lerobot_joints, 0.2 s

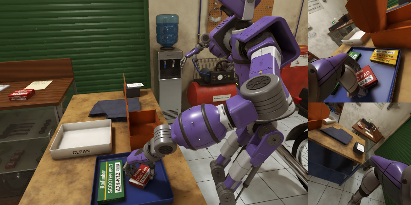R joints -24 36 74 122 77 -88 -20, 214 -511 1031, 0 0 -100, 100 0 0, 96, tips 15 -12 123, 21 106 124, 4 106 125, -13 107 122. L joints 71 71 -82 80 108 -28 -30, 480 395 864, -3 -8 -100, -92 39 0, 53, tips 16 -11 125, 21 -79 126, 4 -79 125, -12 -80 122. Torso joints 496. Camera 395 989 1402, 5 -92 -40, -100 -5 -3
{"right_j1.pos": -23.7, "right_j2.pos": 36.2, "right_j3.pos": 73.8, "right_j4.pos": 121.8, "right_j5.pos": 76.9, "right_j6.pos": -87.9, "right_j7.pos": -20.4, "right_grip.pos": 100, "right_thumb_x.pos": 14.9, "right_thumb_y.pos": -12.0, "right_thumb_z.pos": 123.1, "right_index_x.pos": 21.1, "right_index_y.pos": 105.6, "right_index_z.pos": 124.2, "right_middle_x.pos": 3.9, "right_middle_y.pos": 106.3, "right_middle_z.pos": 125.3, "right_ring_x.pos": -12.6, "right_ring_y.pos": 106.7, "right_ring_z.pos": 121.6, "left_j1.pos": 70.8, "left_j2.pos": 71.5, "left_j3.pos": -82.3, "left_j4.pos": 80.3, "left_j5.pos": 108.3, "left_j6.pos": -28.5, "left_j7.pos": -30.5, "left_grip.pos": 55, "left_thumb_x.pos": 15.8, "left_thumb_y.pos": -11.4, "left_thumb_z.pos": 124.5, "left_index_x.pos": 21.3, "left_index_y.pos": -78.8, "left_index_z.pos": 125.5, "left_middle_x.pos": 4.2, "left_middle_y.pos": -79.1, "left_middle_z.pos": 125.4, "left_ring_x.pos": -12.5, "left_ring_y.pos": -79.7, "left_ring_z.pos": 121.8, "t1.pos": 495.9}

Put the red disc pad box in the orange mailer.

{"right_j1.pos": -23.7, "right_j2.pos": 36.2, "right_j3.pos": 73.9, "right_j4.pos": 121.8, "right_j5.pos": 77.0, "right_j6.pos": -87.9, "right_j7.pos": -20.5, "right_grip.pos": 100, "right_thumb_x.pos": 14.9, "right_thumb_y.pos": -12.0, "right_thumb_z.pos": 123.1, "right_index_x.pos": 21.1, "right_index_y.pos": 105.6, "right_index_z.pos": 124.3, "right_middle_x.pos": 3.9, "right_middle_y.pos": 106.3, "right_middle_z.pos": 125.3, "right_ring_x.pos": -12.6, "right_ring_y.pos": 106.7, "right_ring_z.pos": 121.6, "left_j1.pos": 74.8, "left_j2.pos": 75.3, "left_j3.pos": -83.7, "left_j4.pos": 87.8, "left_j5.pos": 99.0, "left_j6.pos": -29.3, "left_j7.pos": -17.2, "left_grip.pos": 40, "left_thumb_x.pos": 16.3, "left_thumb_y.pos": -28.0, "left_thumb_z.pos": 122.8, "left_index_x.pos": 21.1, "left_index_y.pos": -68.8, "left_index_z.pos": 124.4, "left_middle_x.pos": 4.2, "left_middle_y.pos": -72.5, "left_middle_z.pos": 124.7, "left_ring_x.pos": -12.4, "left_ring_y.pos": -77.8, "left_ring_z.pos": 121.7, "t1.pos": 496.1}
